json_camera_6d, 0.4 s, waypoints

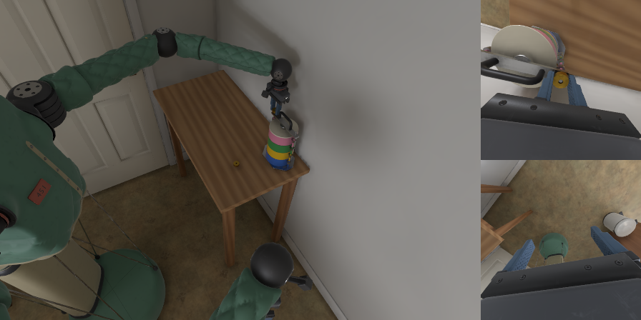R 60 346 755, -2 63 78, 6 78 -63, 110. L 158 -228 1313, -2 63 78, -51 -67 53, 27. Base. Camera 1129, 2 -63 -78
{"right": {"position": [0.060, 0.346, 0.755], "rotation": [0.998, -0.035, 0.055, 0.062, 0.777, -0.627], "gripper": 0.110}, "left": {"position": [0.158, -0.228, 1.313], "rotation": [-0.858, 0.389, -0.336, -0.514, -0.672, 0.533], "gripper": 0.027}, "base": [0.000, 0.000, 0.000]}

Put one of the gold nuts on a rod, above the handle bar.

{"right": {"position": [0.061, 0.346, 0.755], "rotation": [0.998, -0.035, 0.055, 0.062, 0.777, -0.626], "gripper": 0.110}, "left": {"position": [0.159, -0.228, 1.314], "rotation": [-0.990, -0.118, 0.078, 0.141, -0.770, 0.623], "gripper": 0.037}, "base": [0.000, 0.000, 0.000]}
